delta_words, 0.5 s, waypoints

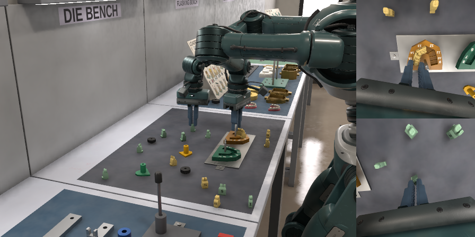R 50 461 1290, 0 100 0, -97 0 22, 6. L 194 449 1210, 0 100 -1, -57 -1 -82, 13. Base. Camera 1355, 0 33 95, 100 1 0

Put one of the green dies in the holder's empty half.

R right 0 ccw 1 close 6 L left 1 up 40 near 2 tipaway 1 B500500500
